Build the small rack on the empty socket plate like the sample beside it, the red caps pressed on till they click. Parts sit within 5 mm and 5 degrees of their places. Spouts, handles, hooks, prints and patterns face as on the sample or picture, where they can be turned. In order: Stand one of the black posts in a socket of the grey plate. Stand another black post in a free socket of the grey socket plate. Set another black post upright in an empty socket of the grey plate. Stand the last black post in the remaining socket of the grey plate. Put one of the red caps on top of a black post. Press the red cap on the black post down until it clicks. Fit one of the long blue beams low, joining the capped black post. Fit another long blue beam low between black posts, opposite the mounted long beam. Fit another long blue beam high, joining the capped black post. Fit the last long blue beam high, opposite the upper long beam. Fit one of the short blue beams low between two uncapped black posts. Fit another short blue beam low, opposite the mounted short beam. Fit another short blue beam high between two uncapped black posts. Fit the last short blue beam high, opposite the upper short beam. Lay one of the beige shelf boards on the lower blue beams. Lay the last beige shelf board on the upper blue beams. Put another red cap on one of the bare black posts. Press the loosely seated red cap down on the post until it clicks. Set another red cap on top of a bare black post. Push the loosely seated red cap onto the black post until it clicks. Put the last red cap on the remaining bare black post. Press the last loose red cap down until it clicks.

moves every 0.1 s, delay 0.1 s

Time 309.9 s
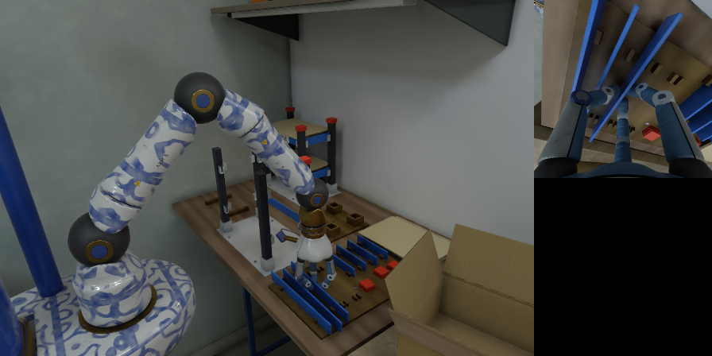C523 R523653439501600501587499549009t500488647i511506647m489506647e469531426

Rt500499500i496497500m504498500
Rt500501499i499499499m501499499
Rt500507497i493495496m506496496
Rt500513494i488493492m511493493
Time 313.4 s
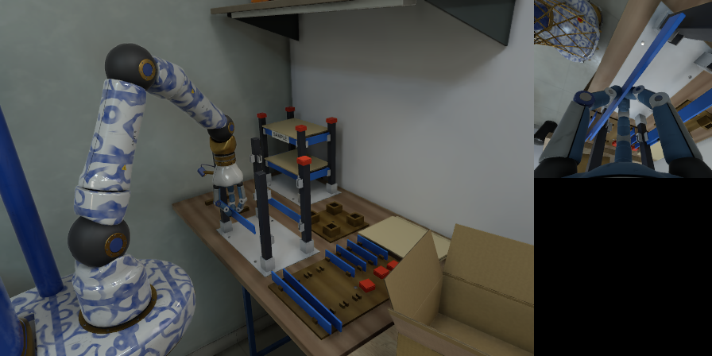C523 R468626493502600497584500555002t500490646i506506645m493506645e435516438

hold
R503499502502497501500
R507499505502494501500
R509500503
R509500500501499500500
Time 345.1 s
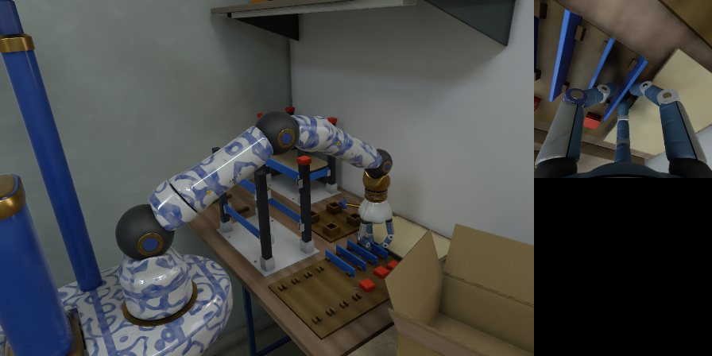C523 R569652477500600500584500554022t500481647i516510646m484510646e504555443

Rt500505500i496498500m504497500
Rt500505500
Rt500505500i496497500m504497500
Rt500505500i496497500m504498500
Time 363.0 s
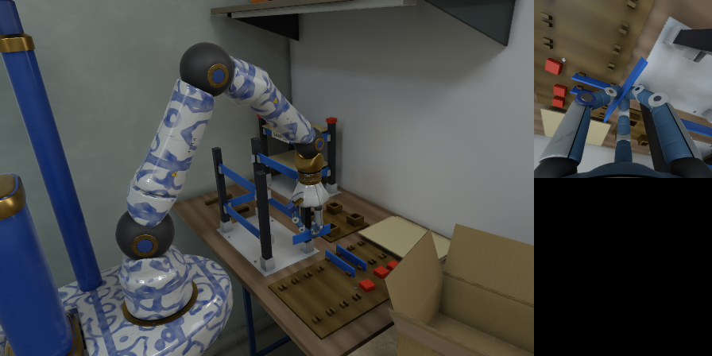C523 R521629463501600501449500586002t500490647i506505646m494505646e472516421

R482492496499479501500
R489496497499486501500
R494498499
R498499499
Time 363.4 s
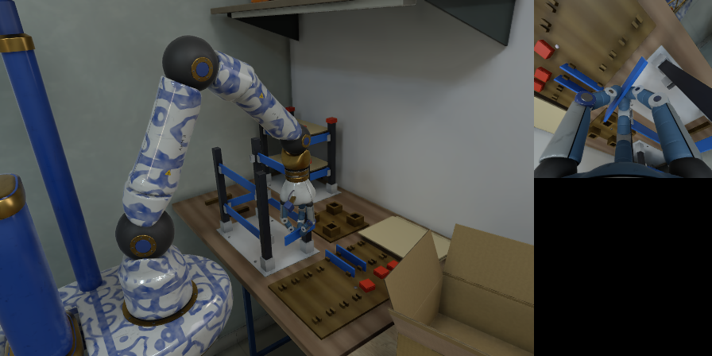C523 R515627462501600500431501573002t500490647i506505646m494505646e468514419

hold
hold
hold
hold
R497499505
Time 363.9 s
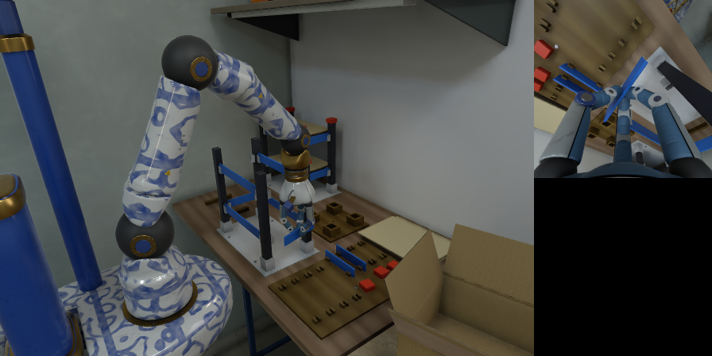C523 R515627462501600500432501573002t500490647i506505646m494505646e468514419

R494499510
R490500515500499501500
R488500517
R488499519
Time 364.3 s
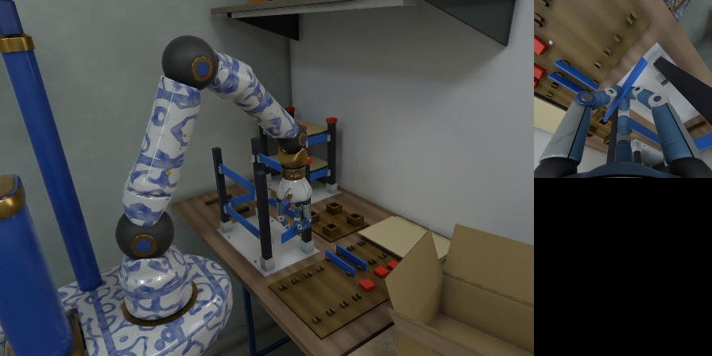C523 R512627466500600500431500572002t500490647i506505646m494505646e468515421

R488499518
R492500514500502500500
R496500509500505500500
R498500506500510501500
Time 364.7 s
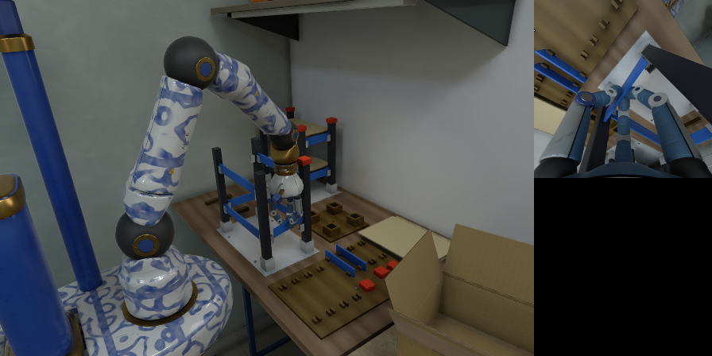C523 R508627473500600500433500575002t500490647i506505646m494505646e468515424

R499501503500514501500
R498504501500511500500
R498506501500507500500
R498508501
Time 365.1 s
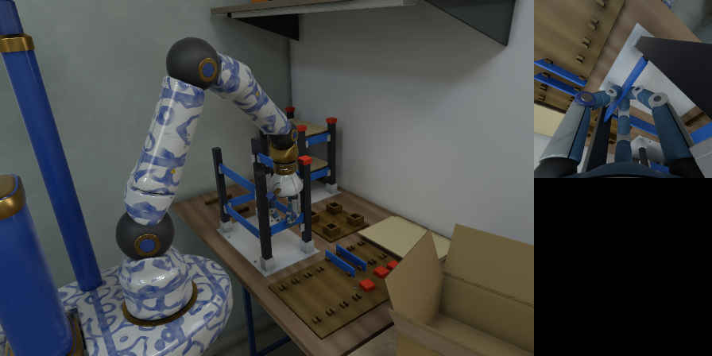C523 R507629474499600500446500584002t500490647i506505646m494505646e469516425

R499510501
R500511500
R500511500
hold
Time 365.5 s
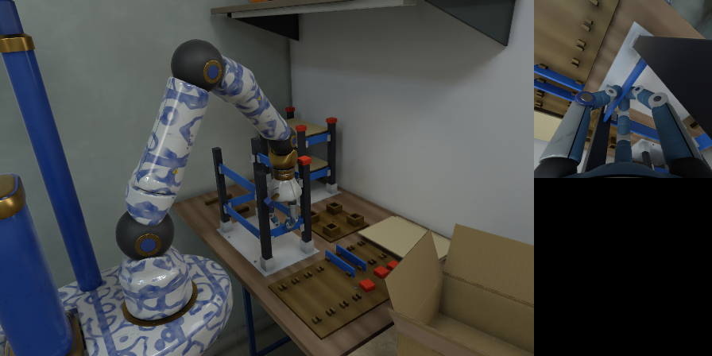C523 R507633475499600500446500584002t500490647i506505646m494505646e471517427

R500502499
hold
hold
hold
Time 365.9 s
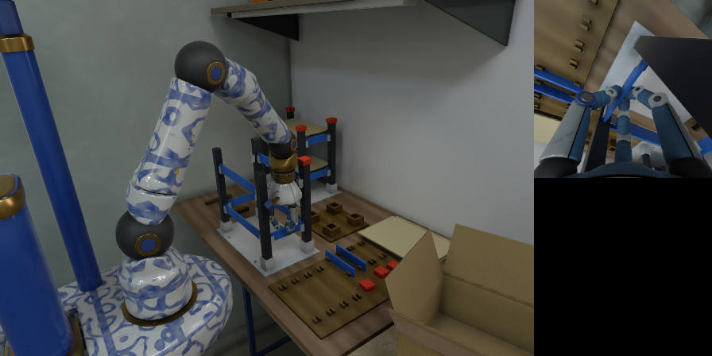C523 R507634475499600500446500584002t500490647i506505646m494505646e471517427

Rt500508496i492495495m508495495
Rt500499500i499500500m501500500
Ri501500500m499500500
R500500500t500498500i501500500m499500500
Ri502500499m498500499
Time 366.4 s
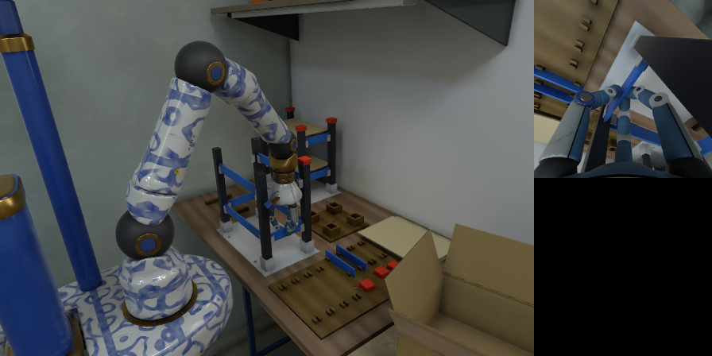C523 R507634475499600500446500584006t500488648i508507647m492507647e471517427

Rt500498499i502501499m498501499
Rt500494500i507503500m492503500
Rt500495500i509502500m491502500
Rt500497500i506501501m494501501
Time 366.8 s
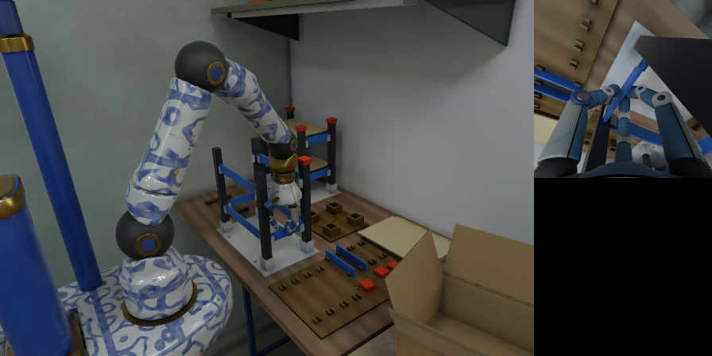C523 R507634475499600500446500584014t500484647i512509646m488509646e471517427

Ri502500500m498500500
hold
hold
R500500500
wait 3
R500495500
R500487500
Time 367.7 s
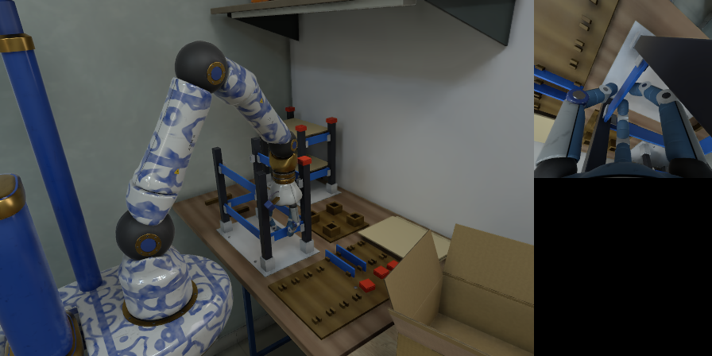C523 R507633475499600500446500584020t500482647i515509646m484509646e471517427

R502482496
R507483489
R514486480500502500500
R522489473500504500500
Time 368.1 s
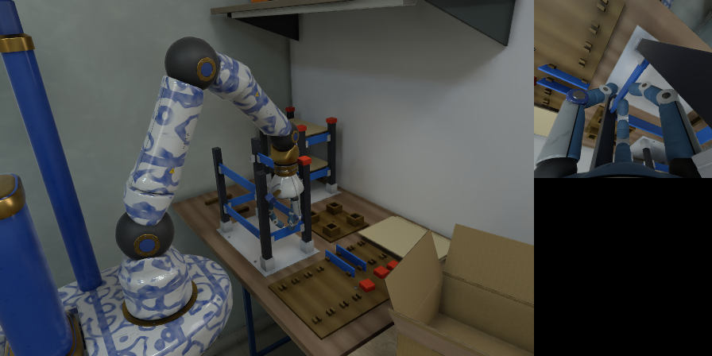C523 R510627470499600500447500585020t500482647i515509646m484509646e467515423

R526495474499510500500t500498499i501500500m499501500
R528503484499520500500
R529510495500528499500t500499500
R529514501500532499500
